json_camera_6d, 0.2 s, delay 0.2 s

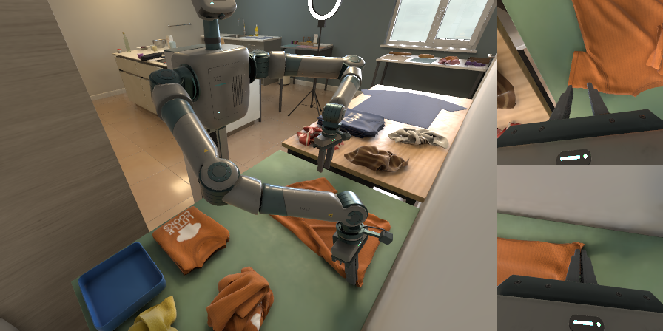R 312 339 686, 22 89 41, -70 43 -57, 3. L 338 9 1028, 4 82 57, -83 35 -44, 36. Base. Camera 699, -4 -82 -57
{"right": {"position": [0.312, 0.339, 0.686], "rotation": [0.683, 0.161, -0.712, -0.697, 0.432, -0.572], "gripper": 0.003}, "left": {"position": [0.338, 0.009, 1.028], "rotation": [0.556, 0.458, -0.694, -0.830, 0.346, -0.437], "gripper": 0.036}, "base": [0.000, 0.000, 0.000]}

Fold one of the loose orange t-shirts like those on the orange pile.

{"right": {"position": [0.312, 0.342, 0.689], "rotation": [0.685, 0.164, -0.710, -0.697, 0.432, -0.573], "gripper": 0.000}, "left": {"position": [0.356, 0.021, 1.049], "rotation": [0.406, 0.508, -0.760, -0.913, 0.263, -0.312], "gripper": 0.036}, "base": [0.000, 0.000, 0.000]}
